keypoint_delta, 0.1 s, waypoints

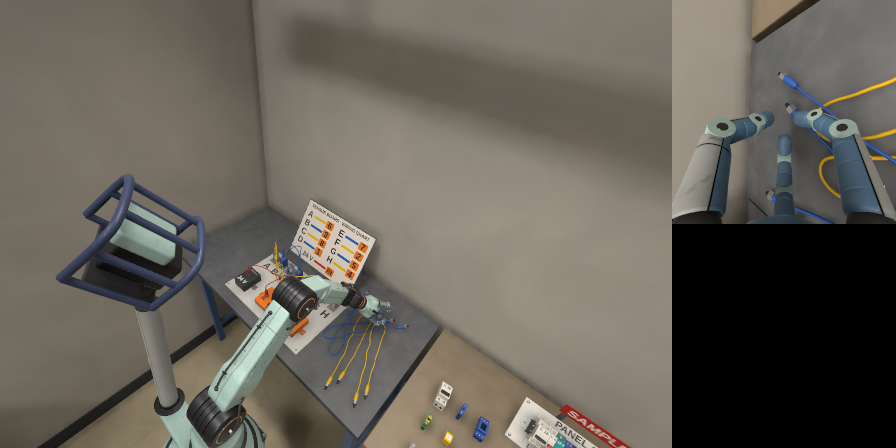R 294 1131 774, 75 65 11, -64 76 -9, 27, tips 0 -21 146, 18 11 147, -18 11 147. Base. Camera 1191, 5 64 77, 100 -7 0

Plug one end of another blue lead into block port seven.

R502515499503496501497503501t500500500i500499499m500499499 B500500500
